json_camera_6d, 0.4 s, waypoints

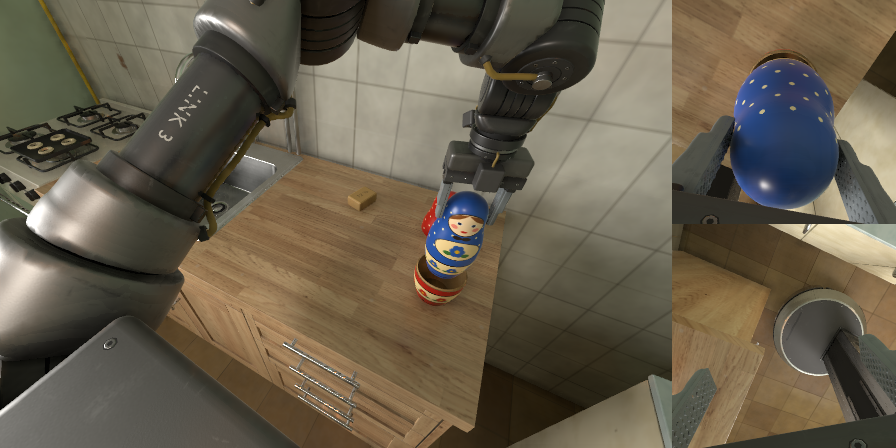R 363 154 219, 0 73 68, 14 68 -72, 110. L 225 -19 495, 0 73 68, 98 15 -16, 74. Base. Head 31 43. Camera 563, 0 -73 -68
{"right": {"position": [0.363, 0.154, 0.219], "rotation": [0.990, -0.098, 0.105, 0.143, 0.676, -0.723], "gripper": 0.110}, "left": {"position": [0.225, -0.019, 0.495], "rotation": [0.221, -0.663, 0.715, 0.975, 0.150, -0.162], "gripper": 0.074}, "base": [0.000, 0.000, 0.000], "head": [0.539, 0.749]}

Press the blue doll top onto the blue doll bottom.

{"right": {"position": [0.363, 0.154, 0.219], "rotation": [0.990, -0.098, 0.104, 0.143, 0.676, -0.723], "gripper": 0.110}, "left": {"position": [0.223, 0.018, 0.528], "rotation": [0.221, -0.663, 0.715, 0.975, 0.150, -0.162], "gripper": 0.064}, "base": [0.000, 0.000, 0.000], "head": [0.538, 0.749]}
